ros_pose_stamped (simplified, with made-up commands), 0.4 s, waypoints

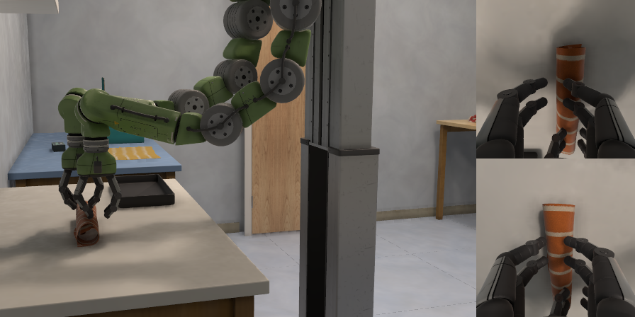R 566 -76 62, -1 0 -100, -100 1 1, 26, tips 18 -21 147, 18 21 147, -18 21 146, -18 -21 147. L 528 40 64, 1 0 -100, 100 -2 1, 24, tips 18 19 146, 18 -21 147, -18 -21 147, -18 21 146. Base. Camera 545 1453 407, -25 -96 -15, -97 25 0
right_pose: {position: {x: 0.5660, y: -0.0758, z: 0.0625}, orientation: {x: 0.703, y: -0.712, z: -0.002, w: 0.003}}
right_gripper: {position: 0.0262}
right_thumb: {thumb_x: 0.0185, thumb_y: -0.0213, thumb_z: 0.1469}
right_index: {index_x: 0.0184, index_y: 0.0209, index_z: 0.1465}
right_middle: {middle_x: -0.0184, middle_y: 0.0215, middle_z: 0.1463}
right_ring: {ring_x: -0.0184, ring_y: -0.0211, ring_z: 0.1466}
left_pose: {position: {x: 0.5277, y: 0.0396, z: 0.0637}, orientation: {x: 0.712, y: 0.702, z: 0.002, w: 0.003}}
left_gripper: {position: 0.0236}
left_thumb: {thumb_x: 0.0185, thumb_y: 0.0189, thumb_z: 0.1459}
left_index: {index_x: 0.0184, index_y: -0.0207, index_z: 0.1466}
left_middle: {middle_x: -0.0184, middle_y: -0.0212, middle_z: 0.1467}
left_ring: {ring_x: -0.0184, ring_y: 0.0206, ring_z: 0.1463}
base: {forward: 0.0000, left: 0.0000, turn_left: 0.000}

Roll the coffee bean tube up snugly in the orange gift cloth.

right_pose: {position: {x: 0.6281, y: -0.0771, z: 0.0592}, orientation: {x: 0.703, y: -0.712, z: 0.000, w: 0.000}}
right_gripper: {position: 0.0263}
right_thumb: {thumb_x: 0.0185, thumb_y: -0.0213, thumb_z: 0.1466}
right_index: {index_x: 0.0184, index_y: 0.0206, index_z: 0.1468}
right_middle: {middle_x: -0.0184, middle_y: 0.0207, middle_z: 0.1467}
right_ring: {ring_x: -0.0184, ring_y: -0.0211, ring_z: 0.1465}
left_pose: {position: {x: 0.5890, y: 0.0380, z: 0.0594}, orientation: {x: 0.712, y: 0.702, z: 0.000, w: 0.002}}
left_gripper: {position: 0.0264}
left_thumb: {thumb_x: 0.0185, thumb_y: 0.0217, thumb_z: 0.1463}
left_index: {index_x: 0.0184, index_y: -0.0206, index_z: 0.1467}
left_middle: {middle_x: -0.0184, middle_y: -0.0206, middle_z: 0.1464}
left_ring: {ring_x: -0.0184, ring_y: 0.0210, ring_z: 0.1463}
base: {forward: 0.0002, left: -0.0001, turn_left: 0.000}
